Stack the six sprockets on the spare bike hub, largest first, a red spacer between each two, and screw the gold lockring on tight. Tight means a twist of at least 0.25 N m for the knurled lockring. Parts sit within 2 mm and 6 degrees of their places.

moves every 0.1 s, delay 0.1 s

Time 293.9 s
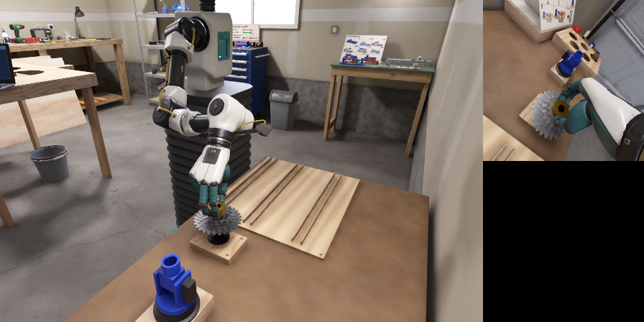C527 R487600391501600500449500414034t515522624i524570625m506571625r490543556l478542551e452571476

R501498502501547501500
R501498503501545501500
R500498503501543501500
R500498503501535501500t505524493
R500498503501521501500
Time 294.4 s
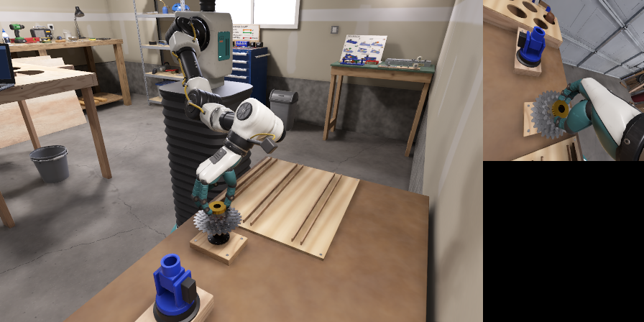C527 R487600391501600500407500463033t514522624i524570625m506571625r490543556l478542551e472563474

hold
hold
hold
Rt502515497i498492498m500493498
Rt500503500i500499500m500499500
R500498503500499499500t500498500i500502500m500502500
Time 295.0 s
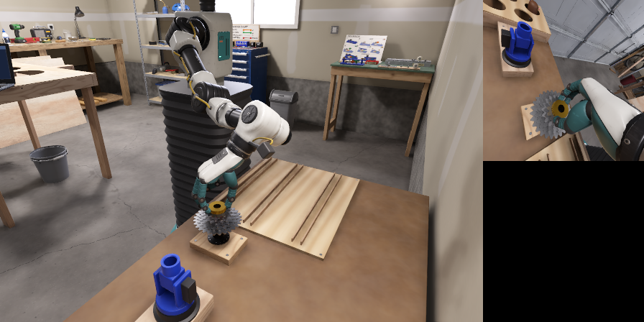C527 R487600391500600500403500474034t516522624i524571625m506571625r490543556l478542551e478557472

R500498503500495499500t500496500i500503500m500504500
R499498503500483500500t500494500i500505500m500506500r500499501l500499501
R499498502500470500500t499495500i499505500r500499502l500500503
R499498502500459500500t499498500i499504500m500505500r500498506l500498505
R499498501499451499500r500499504l500499503
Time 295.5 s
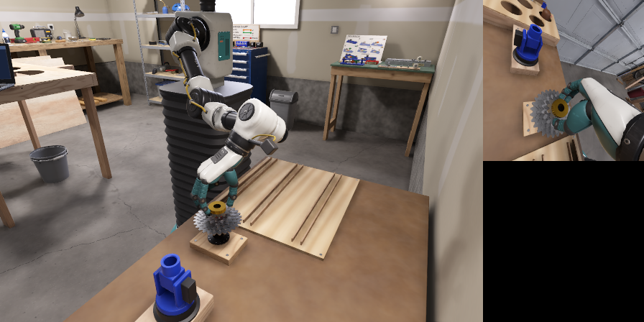C527 R487600391500600500411500455045t516516624i524576626m506577625r490542557l478541552e471563474

R499498501499446499500i500500499r500497504l501497504
R499498501499443500500i500499500m500500499r500498504l501499503
R500498501500443500500m500499500l501499503
R500498501500442499500m500498500
R500497501500443499500r500501501l500500501
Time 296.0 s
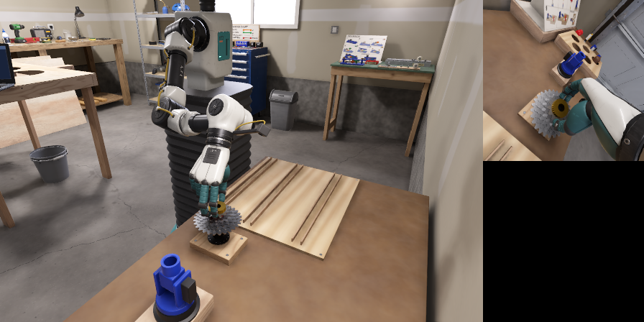C527 R487600391499600500478500403047t515516624i524578625m506579625r490539564l479539558e441571476

R500497502500445499500m500498500r500501501
R501497502500448499500r500501501
R501497501500453498500m500496500
R500497500501459498500r500500501
R499497500501462499500m501495499
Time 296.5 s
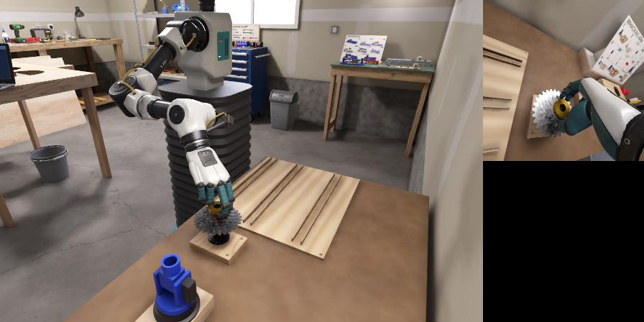C527 R487600392499600500562500421048t515516624i523577626m506581626r490540565l478539559e416552470

R499497500500463499500m501495499
R499498500500463499500m501495499
R499498500500462500500m500495499
R500498501500465500500
R500498502500467500500
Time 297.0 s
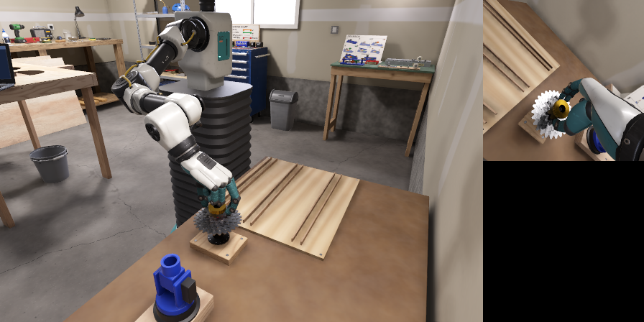C527 R487600391500600500596500473047t515516624i523577626m507579626r490540566l478539559e424550465

R499498502500470500500m500495499
R499497503499472500500m500496499
R500497504500481500500
hold
R499497503500498501500m500500499
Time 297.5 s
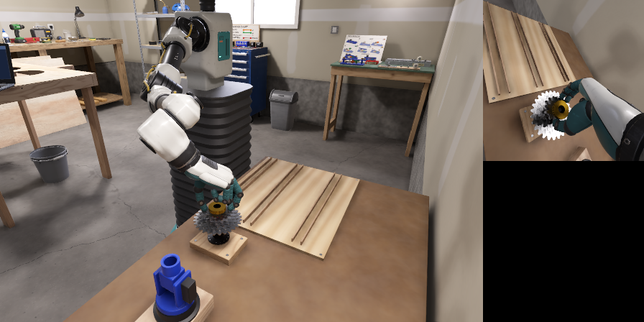C527 R487600391501600500598499519045t515516624i523577626m506575625r490540566l478539559e445548461

Rm500503500
Rm500503501
hold
Rt500505500i500495500m500496501
Rm500495500
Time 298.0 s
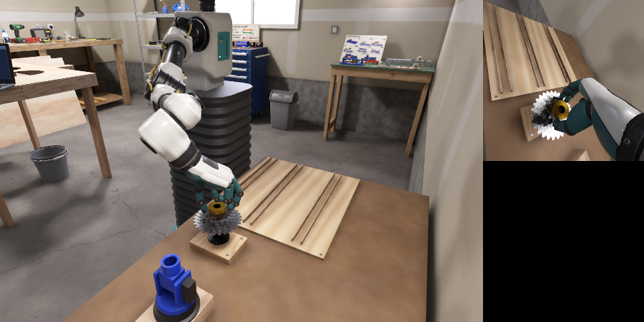C527 R487600391500600500598500521046t515516624i523577626m506577625r490540566l478539559e447547460

Rt500505500i500495500m500495500
R499498503500501500500t500499500i500495500m500495500
R499498503500502500500t501509498i500496499m500496498r500500499
R499498503500503500500t501519496i499492498m500492497r500500497l501501498
R498498502499509500500t502527493i499490497m499489496
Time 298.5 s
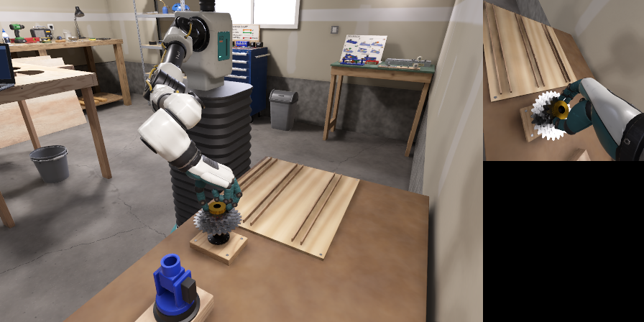C527 R487600391500600501598500520036t515520624i524570625m506572625r490540566l478539559e446548460

R499498501499519500500r500500497l501501497
R499498502499528500500t503526493i499488497m499487496r500500497
R499498502500534499500r500500497l500500498
R499498502500537499500t503524493r500500497l500500498
R499498502500539500500m500486496r500500497l500500498
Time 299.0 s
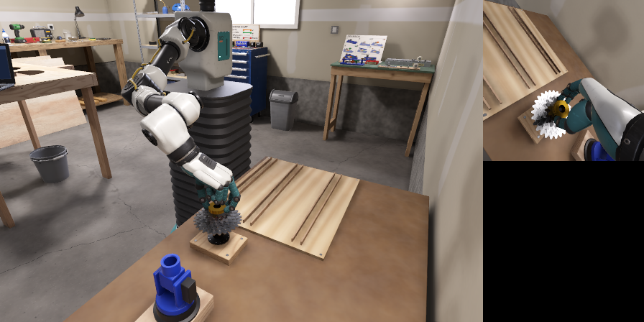C527 R487600391500600500598500481033t514523624i524570625m505572625r490540561l479540555e429551464

R500498502500539500500
R500498502500539500500r500501497l500501498
R500498502500540499500
R500498502500541500500
R499498502500543500500r499501499l500501498
